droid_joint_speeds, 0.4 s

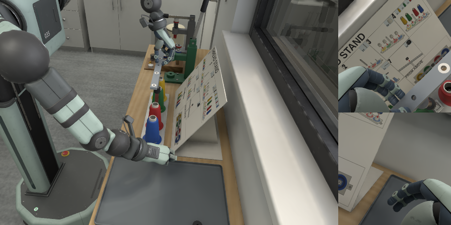R joints 109 44 9 95 -25 10 -29, 543 -275 840, 11 50 -86, 99 -10 7, 39, tips 12 14 104, 20 65 105, 5 65 105, -8 34 55. L joints 139 3 38 101 28 -19 10, 504 19 1024, -29 -14 -95, -96 3 28, 11, tips 13 -28 104, 19 -52 104, 5 -52 104, -8 -36 47. Torso joints 755. Base. Camera 558 -787 1430, -1 78 -62, 100 6 7

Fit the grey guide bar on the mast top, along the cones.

[0.00, 0.00, 0.00, 0.00, 0.00, 0.00, 0.00, 0.52, 0.000, 0.000, 0.000, 0.000, 0.000, 0.000, 0.000, 0.000, 0.000, 0.000, 0.000, 0.000, -0.05, 0.08, -0.01, 0.00, -0.08, -0.01, -0.05, 1.00, 0.000, 0.000, 0.000, 0.000, 0.000, 0.000, 0.000, 0.000, 0.000, 0.000, 0.000, 0.000, 0.000, 0.000, 0.000, 0.000]
